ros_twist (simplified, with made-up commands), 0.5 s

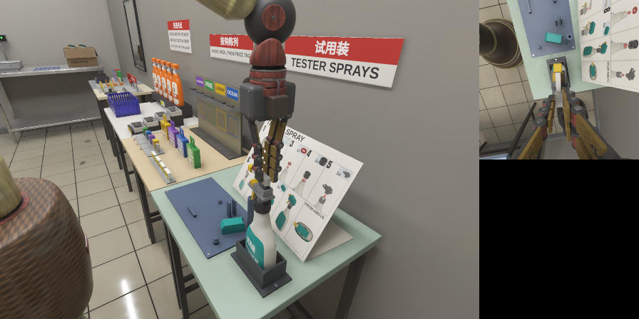R 581 -328 286, 0 -3 -100, 99 -14 0, 13. Camera 297 -689 548, 47 76 -46, 85 -53 0

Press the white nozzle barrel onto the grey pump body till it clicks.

twist: {linear: {x: 0.001, y: 0.002, z: -0.028}, angular: {x: 0.00, y: 0.00, z: 0.00}}
gripper: {position: 0.000}
